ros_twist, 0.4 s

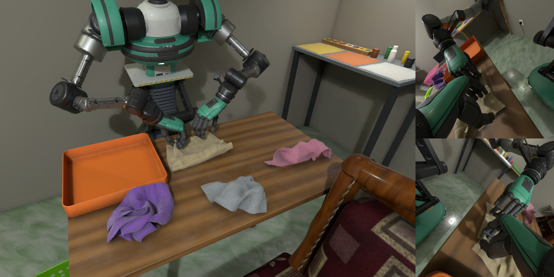R 428 -102 14, 1 1 -100, 0 100 1, 0, tips 16 44 122, 21 58 124, 4 56 124, -12 54 121, -27 56 109. L 425 29 29, -1 -2 -100, 1 100 -2, 44, tips 15 -18 125, 21 -77 126, 4 -77 125, -12 -76 122, -28 -80 110. Base. Camera 1140 -333 541, -73 38 -56, 46 89 1

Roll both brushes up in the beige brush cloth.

right_twist: {linear: {x: 0.000, y: 0.000, z: 0.000}, angular: {x: 0.00, y: 0.00, z: 0.00}}
right_gripper: {position: 0.000}
right_thumb: {thumb_x: 0.000, thumb_y: 0.000, thumb_z: 0.000}
right_index: {index_x: 0.000, index_y: 0.000, index_z: 0.000}
right_middle: {middle_x: 0.000, middle_y: 0.000, middle_z: 0.000}
right_ring: {ring_x: 0.000, ring_y: 0.000, ring_z: 0.000}
right_little: {little_x: 0.000, little_y: 0.000, little_z: 0.000}
left_twist: {linear: {x: -0.005, y: -0.005, z: -0.001}, angular: {x: 0.00, y: 0.00, z: 0.07}}
left_gripper: {position: 0.051}
left_thumb: {thumb_x: 0.000, thumb_y: 0.000, thumb_z: 0.000}
left_index: {index_x: 0.000, index_y: 0.003, index_z: 0.000}
left_middle: {middle_x: 0.000, middle_y: 0.003, middle_z: 0.000}
left_ring: {ring_x: -0.001, ring_y: -0.001, ring_z: 0.000}
left_little: {little_x: 0.002, little_y: 0.003, little_z: 0.000}
cmd_vel: {linear: {x: 0.000, y: 0.000}, angular: {z: 0.000}}
